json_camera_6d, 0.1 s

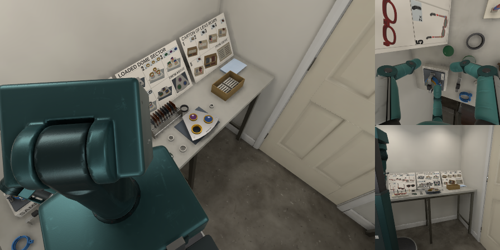R -571 177 826, -26 35 90, 26 92 -29, 64, tips 0 -47 152, 32 18 144, -32 19 144. Base. Camera 965, 2 -57 -82
{"arm": {"position": [-0.571, 0.177, 0.826], "rotation": [0.931, -0.161, 0.327, 0.259, 0.923, -0.285], "gripper": 0.064, "thumb": [0.000, -0.047, 0.152], "index": [0.032, 0.018, 0.144], "middle": [-0.032, 0.019, 0.144]}, "base": [0.000, 0.000, 0.000]}

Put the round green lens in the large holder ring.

{"arm": {"position": [-0.572, 0.193, 0.849], "rotation": [0.910, -0.252, 0.330, 0.358, 0.879, -0.316], "gripper": 0.056, "thumb": [0.000, -0.036, 0.141], "index": [0.031, 0.018, 0.141], "middle": [-0.031, 0.018, 0.141]}, "base": [0.000, 0.000, 0.000]}
